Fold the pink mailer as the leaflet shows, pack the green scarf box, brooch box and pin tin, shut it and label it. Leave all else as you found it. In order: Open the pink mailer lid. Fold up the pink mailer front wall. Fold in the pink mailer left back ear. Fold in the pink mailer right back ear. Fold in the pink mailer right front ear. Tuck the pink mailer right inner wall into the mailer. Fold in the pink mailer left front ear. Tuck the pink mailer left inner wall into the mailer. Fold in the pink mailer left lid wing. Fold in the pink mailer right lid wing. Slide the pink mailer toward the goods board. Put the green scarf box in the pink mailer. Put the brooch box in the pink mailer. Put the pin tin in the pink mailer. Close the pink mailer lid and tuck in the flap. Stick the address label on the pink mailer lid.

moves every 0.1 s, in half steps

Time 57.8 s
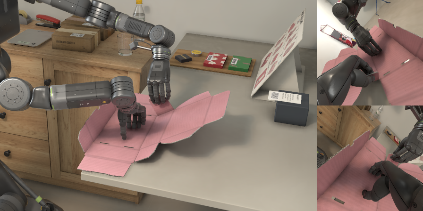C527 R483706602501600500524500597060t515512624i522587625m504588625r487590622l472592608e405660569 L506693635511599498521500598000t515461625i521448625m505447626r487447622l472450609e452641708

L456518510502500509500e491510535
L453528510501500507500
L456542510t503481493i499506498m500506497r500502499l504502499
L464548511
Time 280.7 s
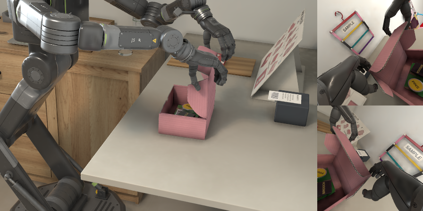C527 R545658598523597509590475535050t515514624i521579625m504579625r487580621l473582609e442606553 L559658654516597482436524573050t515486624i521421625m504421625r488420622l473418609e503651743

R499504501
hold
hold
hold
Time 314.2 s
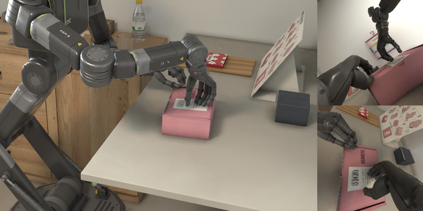C527 R537686620479597491566521572039t515520624i521574625m504574625r487574622l473577609e463638575 L527688656574557465449582524007t515460622i524438626m506438625r490460566l479461559e452692752

Lt501517504
R504514504500510506500 Lt501518503
R511514515500524506500 L504514499t502519503
R514512522501536504500 Lt502520503
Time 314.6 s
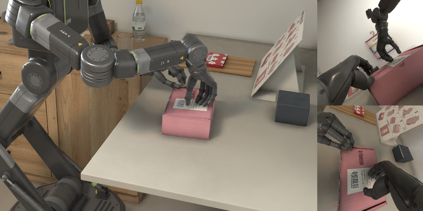C527 R538687622478597493573522565038t515520624i521574625m504572625r487574622l473577609e463638576 L528687656574557465449582525010t514463623i524438626m506438625r490460566l479461559e452692752

R514510528500540503500 Lt502521503
R497510530500538503500m500518504e496500496 Lt503521503
R472512528500532503500 Lt503522503
R449514524501530504500 Lt503522503
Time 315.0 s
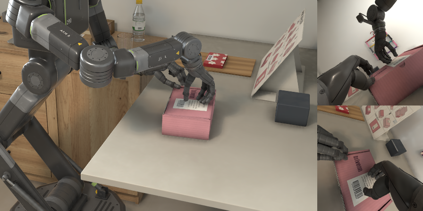C527 R537686627478597499587521546041t515520624i521574625m503579626r487574622l473577609e463638575 L528687656574557465449582525012t515465624i524438626m506438625r490460566l479461559e452692752

R435518523501526504500 Lt502523502
R428520521501524507500 Lt502523502
R425524521501524507500m502503501 Lt502524502
R430524509500522508500m502498501
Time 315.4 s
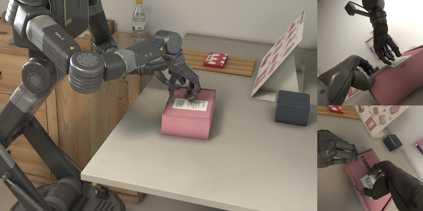C527 R525686631480598503594518530047t515520624i521574625m503589627r487574622l473577609e456640569 L528686656574557464449582524013t516466624i524438626m506438625r490460566l479461559e452692752

R440526490501518510500m502493501 Lt502524502
R473522473499512511500m501490501
R512522465m500487501
R546518470m499488500
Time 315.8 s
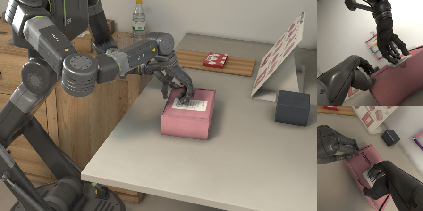C527 R522687628478598505595520524039t515520624i521574625m506574625r487574622l473577609e452641565 L528686656574557464449582524014t516467624i524438626m506438625r490460566l479461559e452692752

R564514475m499494501e531490523 Lt500523502
R571508480 Lt500522502
R572506481m499505502r500502500
R562506474i500504501m499508502r500503501
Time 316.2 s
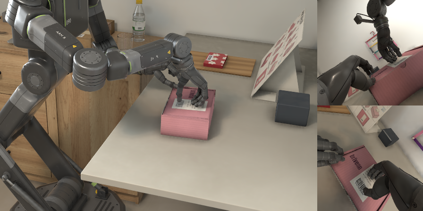C527 R535687625476597504595522524034t515520624i521571625m505567625r488572621l473577609e459639571 L528686656574557464449582524014t516467624i524438626m506438625r490460566l479461559e452692752

R549506462m499509502r500504501
R515508460i500505501m499510502r500504501
R476510470m499510502 Lt500521502
R447512486i499504501m499510502r499503500
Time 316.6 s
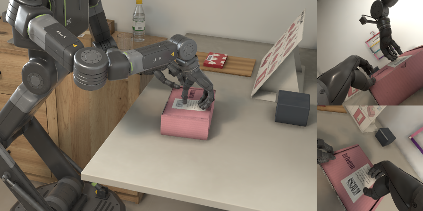C527 R536686619477597504595521524041t515520624i521576626m504575625r488576622l473577609e459639571 L528686656574557464449582524014t516467624i524438626m506438625r490460566l479461559e452692752

R431514498i500501500m499507501r499500500
R426516507i500498500m499504501r500499500
R427518512i500497499m500502501r500498500e458506468
R433510512m500500502e465500473 Lt500520502
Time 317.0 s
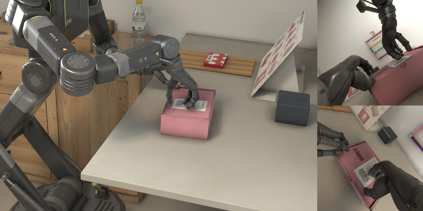C527 R525687620478597504595520524042t515520624i521575626m503579625r487576622l473577609e451640564 L527686656574557464449582524014t516467624i524438626m506438625r490460566l479461559e452692752

R439496509m500499502
R456474507m500499502 L504510499
R474452504m501498501 L504490499
R494450503m501497499 L504472499t500519502
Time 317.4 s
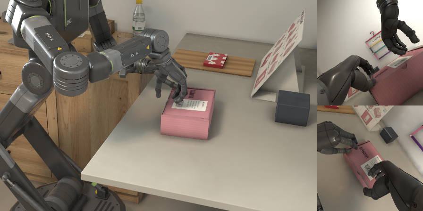C527 R515681622476597504595522524041t515520624i521574625m504577627r487575622l473577609e447638560 L528685656574558465448582525020t516473624i524438626m506438625r490460566l479461559e453692752

L501458501
R499492501m500498498 L499462501t499508501
Rm500499499 Lt499492500
Lt500485499
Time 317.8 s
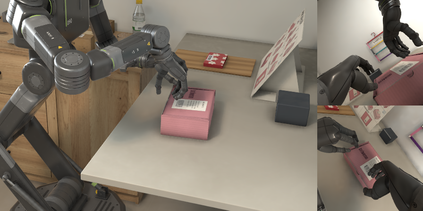C527 R515679622475597504594523524039t515520624i521574625m504575625r487575622l473577609e447636560 L528680656574557465448582525028t515481626i524438626m506438625r490460566l479461559e455691752

L499498501t500486499
Lt500491499
hold
hold
L501498501
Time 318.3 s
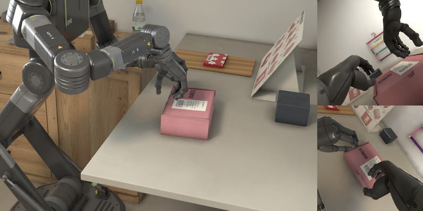C527 R515679622475597504594523524039t515520624i521574625m504575625r487575622l473577609e447636560 L528679656574557465448582525016t515469625i524438626m506438625r490460566l479461559e455691752

hold
R501500501
hold
hold
hold
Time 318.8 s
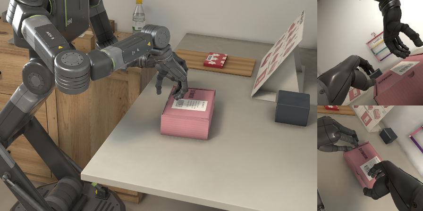C527 R515679622475597504594523524039t515520624i521574625m504575625r487575622l473577609e447636560 L528679656574557465449582525016t515469625i524438626m506438625r490460566l479461559e455691752

R487486477t500496500i500504500m500503500r500503500l500503500 L494482514t500503500i500497500m500496501
R476472452t500491500i500509500m500509500r500509500l500509500 L487464528t500508500i500491500m500491501
R467460430t500490500i500510500m500509500r500509500l500507500 L481448541t500514500i500486500m500486500
R462458424 L478442544t500517500i500483500m500483500
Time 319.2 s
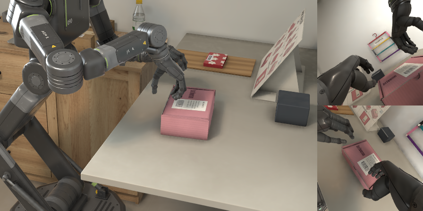C527 R512675614476597504594523524054t515513625i521582625m504582625r487582622l473584609e441634555 L526674660574557465449582525031t515476625i524430626m506430626r490460566l479461559e456690756

R460456423l500503500 L479444543t500515500i500486500m500485500
R462456424 L483452534m500491500
R466460429 L490470522
R470464436e447472477
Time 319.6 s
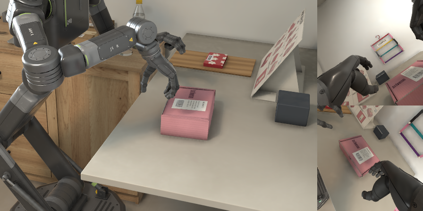C527 R504667599476597505595522524060t515509624i521584625m504584625r487584622l473587609e429629549 L523665667574557465449582525059t515490625i524417626m506416626r490460566l479461559e458687762

R481478461 L500498503
R494488484
hold
hold
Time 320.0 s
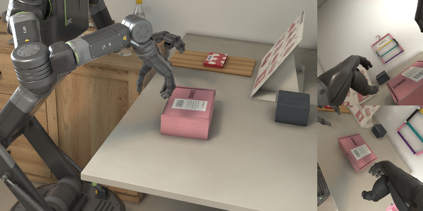C527 R502664593476597505594523524060t515509624i521585625m504584625r487584622l473587609e425627547 L523664667574557465449582525060t515491625i524416626m506416626r490460566l479461559e457687762

hold
hold
hold
hold
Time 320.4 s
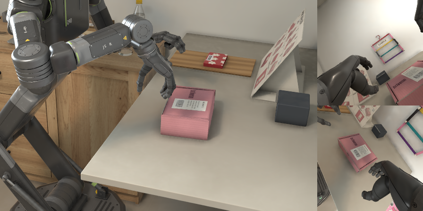C527 R502664594475597505594523524060t515509624i521585625m504584625r487584622l473587609e425627547 L523664667574557465449582525060t515491625i524416626m506416626r490460566l479461559e457687762

hold
hold
hold
hold
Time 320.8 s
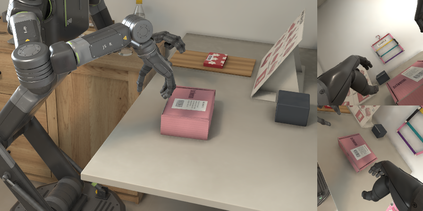C527 R502664594475597504594523524060t515509624i521585625m504584625r487584622l473587609e425627547 L523664667574557465449582525060t515491625i524416626m506416626r490460566l479461559e457687762

done
